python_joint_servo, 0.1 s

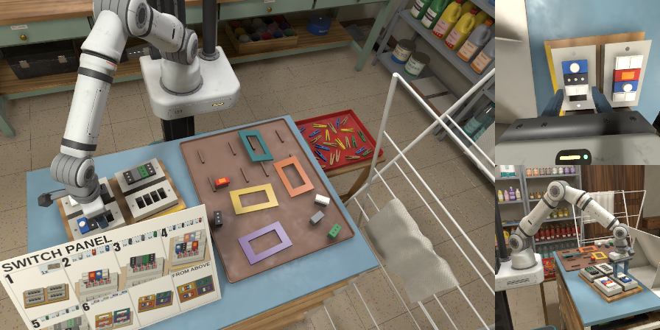R joints 35 41 88 0 51 44, 553 -348 923, 0 0 -100, -98 -19 0, 55. Torso joints 505. Base. Camera 1052 -190 1779, -51 28 -81, 35 93 10
arm.servo_j([0.616, 0.720, 1.534, 0.002, 0.888, 0.761])
arm.gripper.move(0.055)
torso.move(0.505)
base.move(0.000, 0.000, 0.000)

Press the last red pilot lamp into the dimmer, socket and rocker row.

arm.servo_j([0.591, 0.662, 1.562, 0.002, 0.918, 0.709])
